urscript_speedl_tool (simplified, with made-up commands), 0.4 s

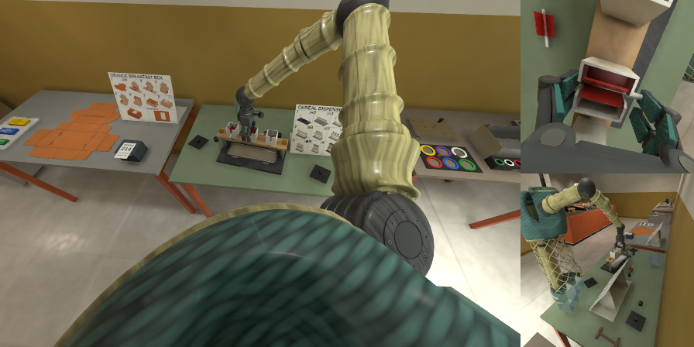R -65 706 723, 1 100 1, -24 1 -97, 85. Base. Head -34 57. Camera 1637, 0 84 54, 100 0 0

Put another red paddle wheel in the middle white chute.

speedl(in_tool([0.000, 0.002, 0.023, 0.00, 0.00, 0.00]), a=5)
rq_move(73)
set_base([0.000, 0.000, 0.000])
set_head([0.00, 0.00])
